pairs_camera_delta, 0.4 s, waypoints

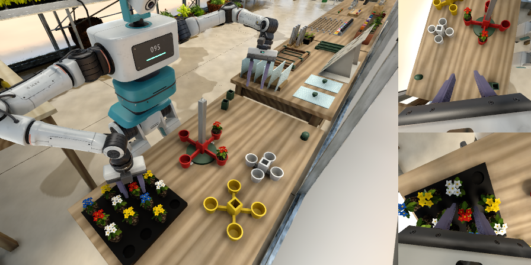R -247 226 767, 0 72 69, 94 -24 25, 53. L 273 -233 981, -12 90 42, -94 -24 24, 58. Base. Camera 749, 0 -72 -69

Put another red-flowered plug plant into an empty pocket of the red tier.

R: position x=+0 y=+0 z=+0 rotation rx=-0.1 ry=+0.1 rz=-0.1 grip=-4 | L: position x=+0 y=+0 z=+0 | base forward=+0 left=+0 turn_left=+0.0
